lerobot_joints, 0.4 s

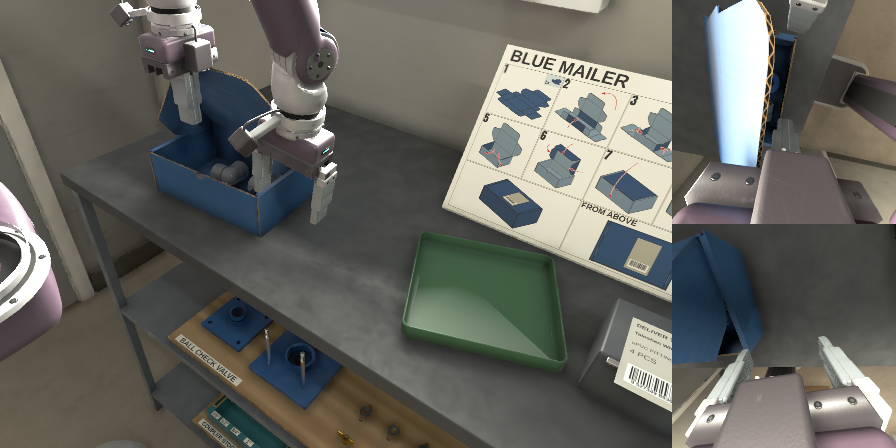R joints 3 33 20 99 17 28 -21, 454 -179 107, 1 14 -99, 6 -99 -13, 94. L joints -26 42 -13 110 0 41 -59, 436 3 190, 0 0 -100, -100 -8 0, 0. Torso joints 791. Base. Camera 27 -559 505, 65 45 -62, 59 -80 4
{"right_j1.pos": 2.8, "right_j2.pos": 33.2, "right_j3.pos": 20.2, "right_j4.pos": 99.4, "right_j5.pos": 16.9, "right_j6.pos": 27.7, "right_j7.pos": -21.4, "right_grip.pos": 100, "left_j1.pos": -26.3, "left_j2.pos": 41.9, "left_j3.pos": -13.1, "left_j4.pos": 109.8, "left_j5.pos": -0.3, "left_j6.pos": 41.4, "left_j7.pos": -59.1, "left_grip.pos": 0, "t1.pos": 790.6, "forward.pos": 0.0, "left.pos": 0.0, "turn_left.pos": 0.0}

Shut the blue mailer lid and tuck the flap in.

{"right_j1.pos": 1.1, "right_j2.pos": 39.5, "right_j3.pos": 17.7, "right_j4.pos": 92.1, "right_j5.pos": 14.5, "right_j6.pos": 32.4, "right_j7.pos": -17.2, "right_grip.pos": 100, "left_j1.pos": -26.4, "left_j2.pos": 42.1, "left_j3.pos": -13.1, "left_j4.pos": 109.7, "left_j5.pos": -0.5, "left_j6.pos": 41.7, "left_j7.pos": -58.7, "left_grip.pos": 0, "t1.pos": 790.4, "forward.pos": 0.1, "left.pos": 0.0, "turn_left.pos": 0.0}
